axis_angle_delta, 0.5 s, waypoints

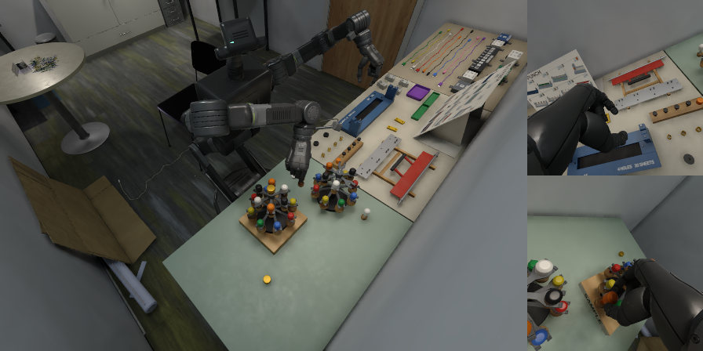R 480 -110 197, -1 0 -100, 51 -86 0, 8, tips 15 29 124, 16 62 126, 6 44 64, -10 41 57, -22 41 52. L 399 403 279, 3 -20 -98, -99 -15 0, 19, tips 15 -23 125, 15 -71 126, 6 -43 74, -10 -41 66, -21 -39 60. Base. Camera 788 -553 913, -46 40 -80, 71 70 -6

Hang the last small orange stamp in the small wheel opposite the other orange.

right position: 12.8 3.0 -0.1; rotation: 0.02 -0.03 1.00 15.5; gripper: 0.0; thumb: 0.2 1.2 -0.3; index: 0.1 -1.1 -0.3; middle: 0.0 0.1 -0.1; ring: 0.0 0.0 0.0; little: 0.0 0.0 0.0
left position: 0.0 0.0 -0.1; rotation: 0.89 0.46 -0.03 0.1; gripper: 2.0; thumb: 0.0 0.0 0.0; index: 0.0 0.0 0.0; middle: 0.0 0.0 0.0; ring: 0.0 0.0 0.0; little: 0.0 0.0 0.0
base: 0.0 0.0 0.0
